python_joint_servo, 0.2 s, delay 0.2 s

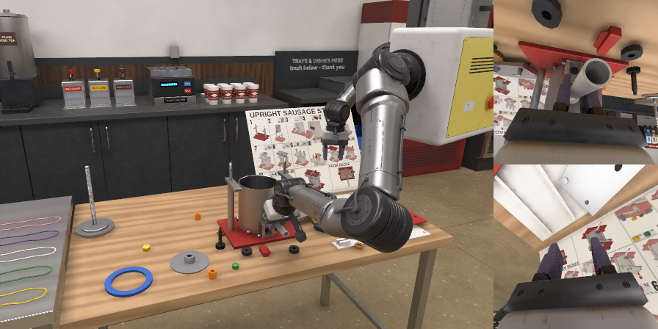R joints 95 17 -126 111 80 -56 134, 411 -50 188, 1 0 -100, 61 79 1, 48. L joints -45 37 10 129 33 -48 0, 260 364 90, 55 -16 -82, 27 96 -1, 18. Torso joints 436. Base. Camera -524 1037 631, 77 -55 -33, -58 -81 1
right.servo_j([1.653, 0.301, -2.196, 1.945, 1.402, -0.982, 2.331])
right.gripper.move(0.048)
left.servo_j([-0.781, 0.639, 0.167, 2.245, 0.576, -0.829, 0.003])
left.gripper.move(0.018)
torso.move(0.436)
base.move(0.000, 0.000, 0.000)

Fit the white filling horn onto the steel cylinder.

right.servo_j([1.653, 0.300, -2.195, 1.945, 1.402, -0.982, 2.330])
left.servo_j([-0.763, 0.617, 0.144, 2.210, 0.551, -0.805, -0.007])
left.gripper.move(0.009)
